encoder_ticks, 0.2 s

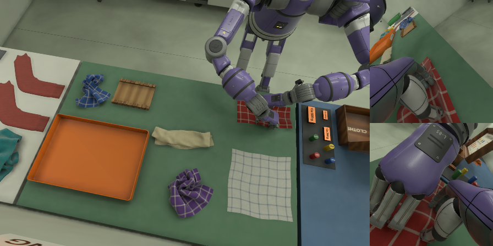R joints 97 27 -83 78 100 -57 -51, 523 -1 16, 0 0 -100, -4 100 0, 49, tips 15 14 125, 21 79 126, 4 79 125, -12 79 122. L joints 102 36 -97 103 89 -42 -26, 438 -9 16, 0 -1 -100, -4 100 -1, 50, tips 15 -14 124, 21 -79 125, 4 -79 125, -13 -80 122. Torso joints 399. Base. Camera 994 -334 971, -37 -5 -93, -19 98 2
3152,2356,1100,2938,3185,1402,1467,49,15,14,125,21,79,126,4,79,125,-12,79,122,3210,2457,947,3225,3056,1570,1753,50,15,-14,124,21,-79,125,4,-79,125,-13,-80,122,399,0,0,2048

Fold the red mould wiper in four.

3148,2354,1099,2932,3185,1403,1462,41,15,19,125,21,73,126,4,74,126,-12,74,122,3208,2455,945,3221,3055,1570,1752,42,15,-19,124,21,-74,125,4,-74,125,-13,-75,122,398,0,0,2048
